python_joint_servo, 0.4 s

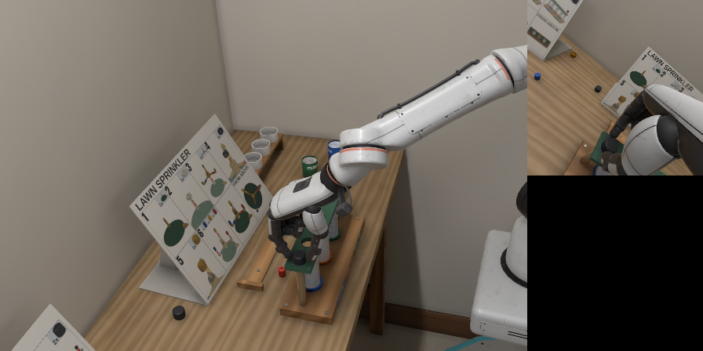R joints -36 -1 113 -41 46 37, 536 288 182, 0 0 -100, 99 10 0, 15, tips 22 41 176, 22 90 178, 10 63 99, -14 59 88, -31 57 79. Torso joints 431. Base. Camera 147 1163 1046, 38 -73 -57, -91 -40 -9
arm.servo_j([-0.635, -0.024, 1.967, -0.720, 0.798, 0.640])
arm.gripper.move(0.015)
arm.move_thumb(0.022, 0.041, 0.176)
arm.move_index(0.022, 0.090, 0.178)
arm.move_middle(0.010, 0.063, 0.099)
arm.move_ring(-0.014, 0.059, 0.088)
arm.move_little(-0.031, 0.057, 0.079)
torso.move(0.431)
base.move(0.000, 0.000, 0.000)

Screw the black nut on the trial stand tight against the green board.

arm.servo_j([-0.636, -0.023, 1.966, -0.720, 0.799, 0.640])
arm.gripper.move(0.004)
arm.move_thumb(0.000, 0.049, 0.176)
arm.move_index(0.042, 0.083, 0.178)
arm.move_middle(0.010, 0.063, 0.098)
arm.move_ring(-0.014, 0.059, 0.087)
arm.move_little(-0.030, 0.057, 0.079)
